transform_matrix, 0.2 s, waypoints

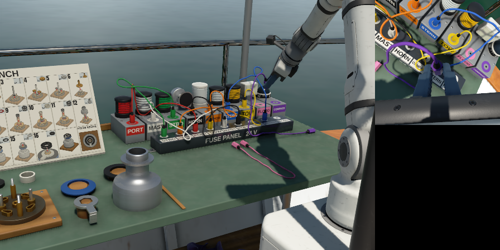R 672 -213 1054, 63 7 -78, 57 -73 39, 16. Camera -517 771 1429, 82 -46 -34, -48 -88 3
matrix: 0.536 0.567 0.625 0.672 0.684 -0.726 0.073 -0.213 0.496 0.388 -0.777 1.054; gripper: 0.016

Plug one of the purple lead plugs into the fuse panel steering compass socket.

matrix: 0.628 0.420 0.655 0.711 0.319 -0.907 0.276 -0.204 0.710 0.035 -0.704 0.994; gripper: 0.000
